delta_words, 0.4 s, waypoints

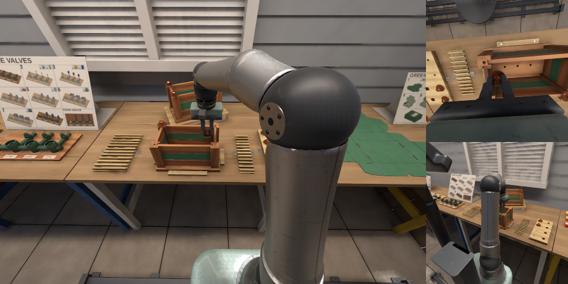R -22 420 484, 0 100 0, -100 0 1, 19. Base. Camera 1446, 0 71 71, 100 0 0

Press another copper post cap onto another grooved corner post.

R left 147 up 13 near 19 tipaway 0 close 19 B500500500
